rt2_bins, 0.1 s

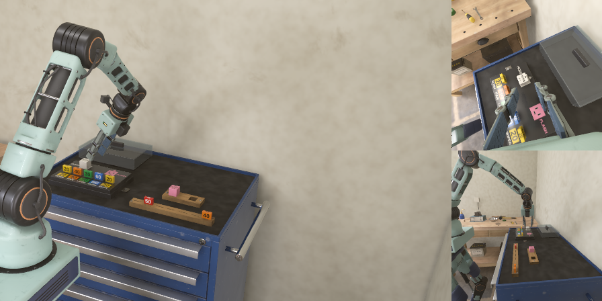R 564 141 1058, 9 50 -86, 98 -18 0, 44. Base. Camera -683 -659 1700, 89 25 -39, 31 -95 9

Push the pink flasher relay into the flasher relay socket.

0 127 109 128 127 129 105 174 128 128 128
